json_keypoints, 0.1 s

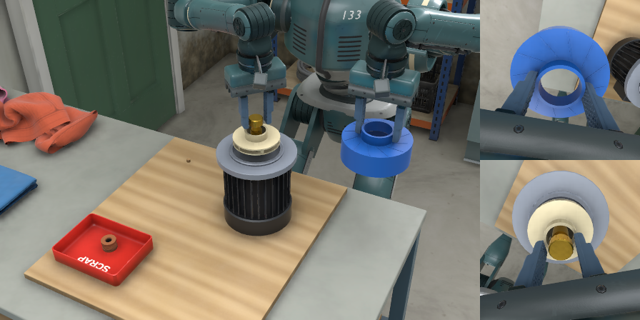R 497 5 267, 0 0 -100, 73 -68 0, 37. L 497 254 312, 0 0 -100, 0 -100 0, 58. Base. Camera 1435 504 936, -70 -41 -59, -48 88 -3
{"right": {"points": [497.4, 4.6, 386.8, 476.2, 24.1, 266.8, 518.3, -15.1, 266.8]}, "left": {"points": [497.7, 254.1, 431.6, 497.5, 214.5, 311.7, 497.2, 292.8, 311.4]}, "base": [0.0, 0.0, 0.000]}

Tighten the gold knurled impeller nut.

{"right": {"points": [497.2, 4.6, 387.0, 476.0, 24.1, 267.0, 518.1, -15.1, 267.0]}, "left": {"points": [497.5, 254.0, 432.1, 497.4, 219.2, 312.2, 497.0, 287.9, 311.9]}, "base": [-0.2, 0.0, 0.000]}
